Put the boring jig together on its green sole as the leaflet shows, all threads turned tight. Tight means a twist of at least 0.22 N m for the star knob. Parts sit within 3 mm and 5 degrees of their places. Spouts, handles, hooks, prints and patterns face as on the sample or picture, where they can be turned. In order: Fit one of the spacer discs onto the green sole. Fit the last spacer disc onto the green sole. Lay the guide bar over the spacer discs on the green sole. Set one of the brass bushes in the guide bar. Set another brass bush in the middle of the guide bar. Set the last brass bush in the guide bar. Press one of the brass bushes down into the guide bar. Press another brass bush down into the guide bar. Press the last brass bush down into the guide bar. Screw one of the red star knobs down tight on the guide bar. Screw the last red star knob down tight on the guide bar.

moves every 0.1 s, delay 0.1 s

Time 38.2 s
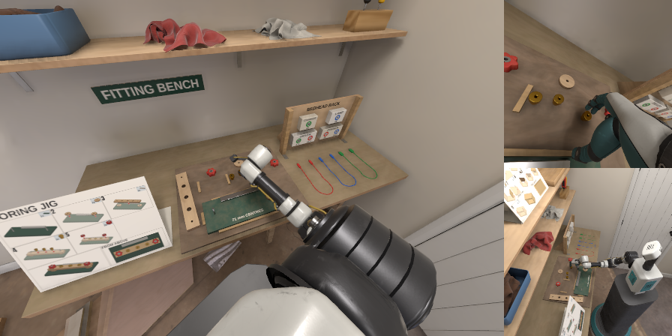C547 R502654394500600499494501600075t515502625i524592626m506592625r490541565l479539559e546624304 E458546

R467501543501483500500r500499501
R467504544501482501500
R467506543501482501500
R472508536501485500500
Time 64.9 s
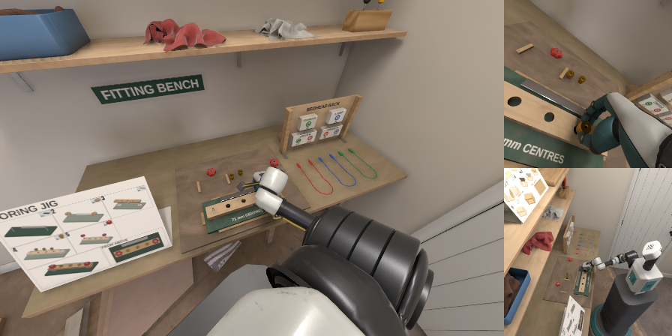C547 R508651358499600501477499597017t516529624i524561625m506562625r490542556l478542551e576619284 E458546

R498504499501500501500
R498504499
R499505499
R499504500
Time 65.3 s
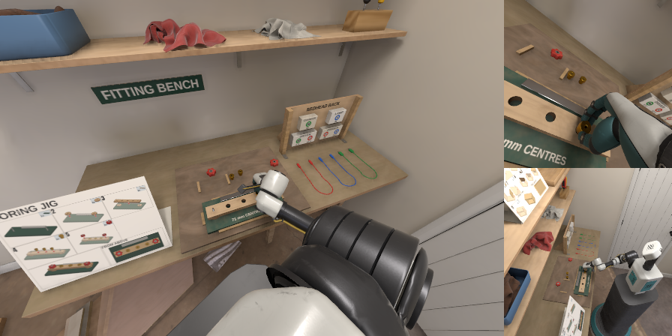C547 R508653358497600502477497597017t516529624i524561625m506562625r490542556l478542551e576620282 E458546

R499504500
R499504499
hold
R499499500
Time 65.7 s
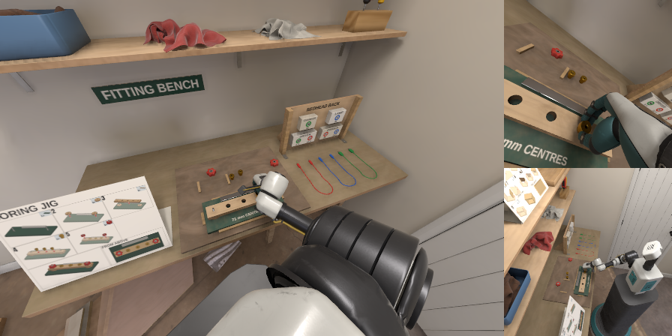C547 R508654358497600503477497597017t516530624i524561625m506562625r490542556l478542551e575621281 E458546

hold
hold
R498499500
hold
Rt501520494i499491497m500490496r500501500
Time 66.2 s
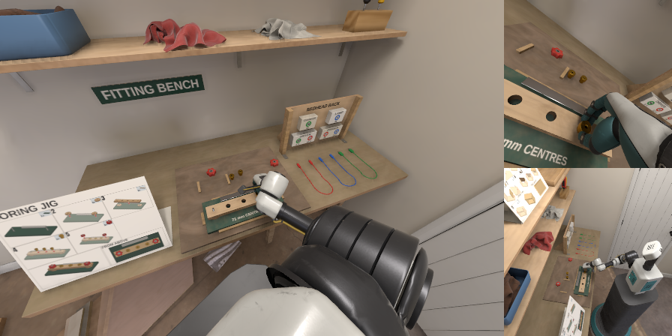C547 R508654358497600502477497597018t516529624i524561625m506562625r490542556l478542551e575621282 E458546

Rt500508498i499496499m500496499
R498498500t500499500i500501500m500501500r500499500
Rt500497500i500503500m500503500r500499500
R498497500t500496500i500505500m500505500
R498492501499500499500t500486500i500517500m500516500r500499502l501498502
R496487504498500497500r500499506l500499503
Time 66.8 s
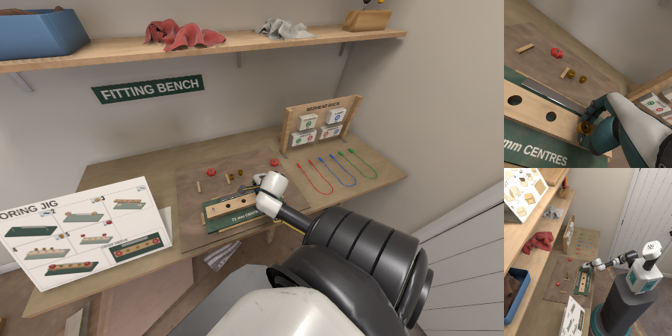C547 R508654358497600502477497597026t515525624i524566625m506567626r490541556l478542552e575620283 E458546

R491484513498499497500t500491500l500498506
R485484524499498499500t500498500i500503500m500503500
R479487536500497500500r500500502l501499504
R475491544500497500500r500500502
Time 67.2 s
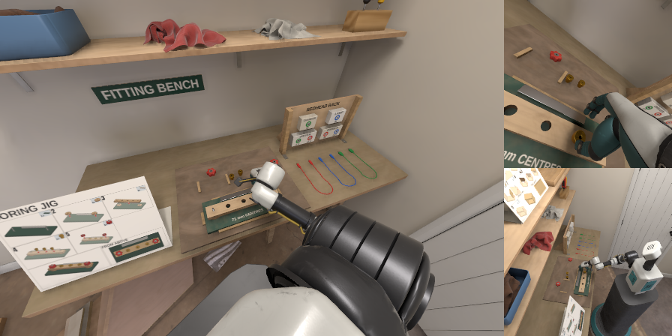C547 R504648365500600500476500597051t515514624i524579625m506580626r490540562l478539557e567622292 E458546

R472497548500497500500r500500502
R472501549501497500500r500500502l500500501
R472507548501496500500r500500502
R474510546501496500500
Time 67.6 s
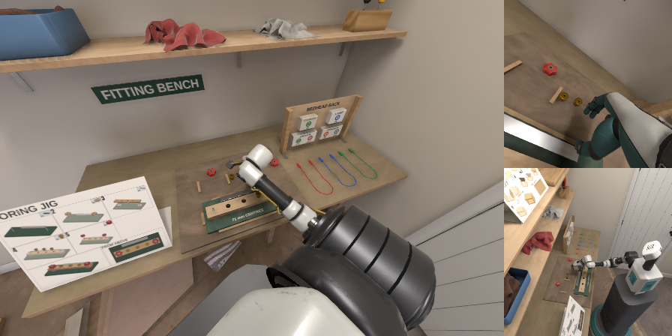C547 R494648384500600500471500596050t515514624i524579625m506580626r490540565l479539559e546625302 E458546

R478514539501497500500
R483516531501498500500
R489516519
R495513509
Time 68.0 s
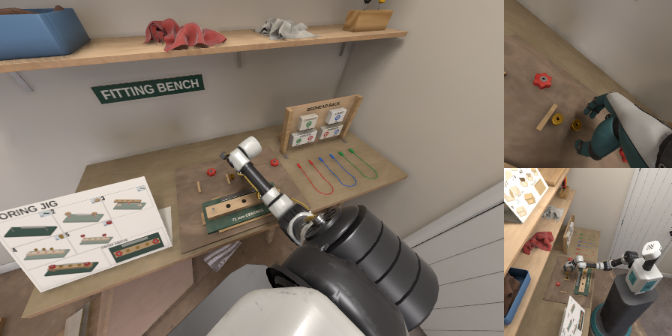C547 R486654399500600499467501594050t515514624i524579625m506580626r490540566l478539560e532623308 E458546

R499507502
hold
hold
hold
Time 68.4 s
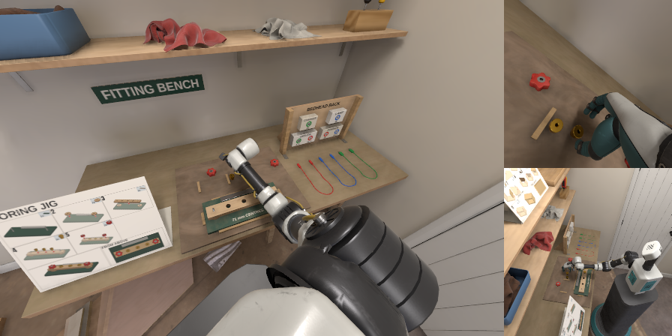C547 R485657401500600500467500594050t515514624i524579625m506580626r490540566l478539560e531623308 E458546

hold
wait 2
R501498499
hold
hold
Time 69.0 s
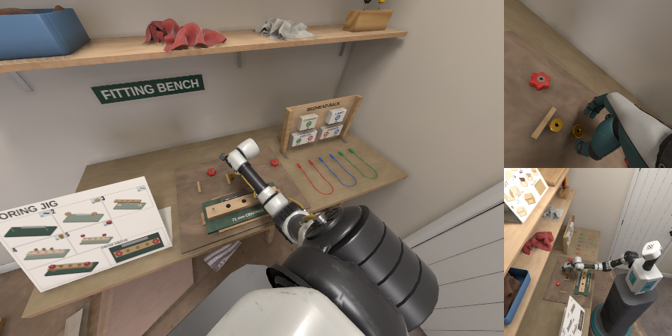C547 R485657401500600500467500595050t515514624i524579625m506580626r490540566l478539560e532623308 E458546

hold
R500503498t500505500i500495500m500495500
R501509498500500499500
R501513497t500505500i500495500m500494500
R500513498t500504500i500495500m500494500
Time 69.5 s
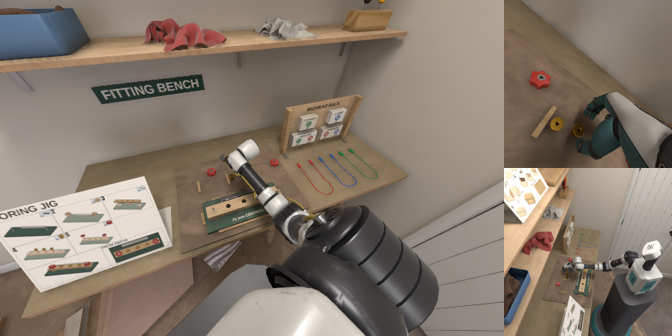C547 R486659401500600500467500595042t515518624i524575625m506575626r490540566l478539560e531624307 E458546

R500511498t500504500i500495500m500494500
R500508499t500504500i500495500m500494500
R500503499t499504500i500495500m500494500
Rt499504500i500495500m500494500
